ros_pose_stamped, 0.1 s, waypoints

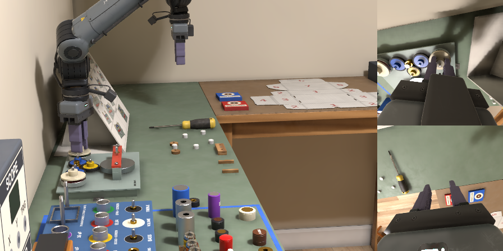R 143 -229 182, 0 0 -100, 1 -100 0, 46. L 434 291 58, 0 0 -100, -33 -94 0, 20. Base. Camera 267 1793 526, -7 -96 -27, -100 8 -2
right_pose: {position: {x: 0.1432, y: -0.2295, z: 0.1823}, orientation: {x: 1.000, y: 0.006, z: -0.002, w: 0.001}}
right_gripper: {position: 0.0458}
left_pose: {position: {x: 0.4343, y: 0.2906, z: 0.0579}, orientation: {x: 0.986, y: -0.168, z: 0.001, w: 0.000}}
left_gripper: {position: 0.0204}
base: {forward: 0.0000, left: 0.0000, turn_left: 0.000}

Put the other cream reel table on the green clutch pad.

right_pose: {position: {x: 0.1437, y: -0.2294, z: 0.1818}, orientation: {x: 1.000, y: 0.001, z: -0.002, w: 0.001}}
left_pose: {position: {x: 0.4347, y: 0.2915, z: 0.0572}, orientation: {x: 0.986, y: -0.168, z: 0.002, w: -0.001}}
left_gripper: {position: 0.0304}
base: {forward: 0.0004, left: -0.0005, turn_left: 0.000}
